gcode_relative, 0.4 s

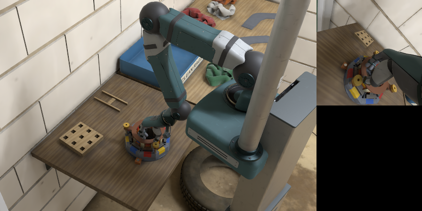R 370 89 104, 0 0 -100, 97 23 0, 30, tips 13 27 123, 24 72 125, 7 72 125. Base. Camera -300 812 1214, 48 -55 -68, -72 -70 5

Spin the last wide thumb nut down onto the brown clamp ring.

G91 G1 X-31.6 Y8.0 Z0.0 A0.0 B-0.2 C2.9 S38.3
M100 (thumb) 1.8 -4.8 0.8
